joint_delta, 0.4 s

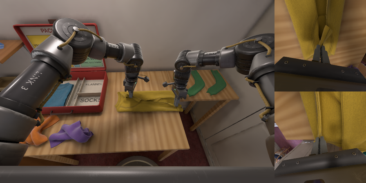R joints 93 22 -123 83 -69 25 -123, 487 -245 35, -36 -1 -93, 93 4 -36, 3. L joints 98 -6 -126 72 -62 27 -116, 533 40 67, -16 6 -98, -95 25 17, 4. Torso joints 686. Base. Head 0 52. Camera 126 0 625, 62 0 -79, 0 -100 0

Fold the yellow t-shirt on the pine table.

R490479486455491532474502 L478474466443509524422496 B500500500
